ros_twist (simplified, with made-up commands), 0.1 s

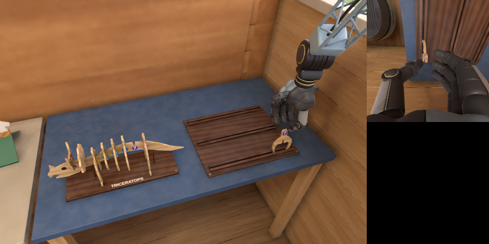R 727 -120 143, 4 0 -100, 99 12 4, 21, tips 0 -24 176, 30 21 178, 0 20 178, -30 22 178. Camera 125 372 778, 72 -13 -68, -18 -98 -1

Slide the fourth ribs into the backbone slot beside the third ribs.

twist: {linear: {x: -0.012, y: 0.001, z: -0.083}, angular: {x: 0.00, y: -0.07, z: 0.00}}
gripper: {position: 0.014}
thumb: {thumb_x: 0.000, thumb_y: 0.016, thumb_z: 0.000}
index: {index_x: 0.000, index_y: -0.021, index_z: 0.000}
middle: {middle_x: 0.000, middle_y: -0.015, middle_z: -0.001}
ring: {ring_x: 0.000, ring_y: -0.017, ring_z: 0.000}
